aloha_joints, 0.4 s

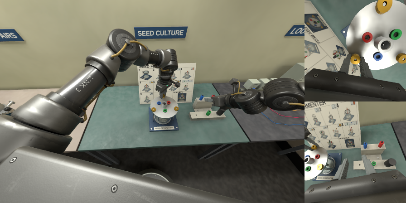R joints 107 50 -121 124 -34 -32 -54, 577 -238 246, 65 29 -70, 40 -92 0, 42. L joints 102 -8 -131 59 -57 31 -140, 625 41 168, 0 0 -100, -85 52 0, 27. Torso joints 794. Base. Camera 126 16 686, 63 13 -76, 20 -98 0
[1.775, -0.142, -2.294, 1.022, -0.995, 0.547, -2.438, 0.25, 1.866, 0.876, -2.119, 2.156, -0.591, -0.554, -0.941, 0.38, 0.794, 0.000, 0.000, 0.000]

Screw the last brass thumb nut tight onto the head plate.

[1.762, -0.129, -2.240, 1.021, -1.038, 0.505, -2.283, 0.38, 1.865, 0.878, -2.119, 2.156, -0.590, -0.553, -0.943, 0.38, 0.794, 0.000, 0.000, 0.000]
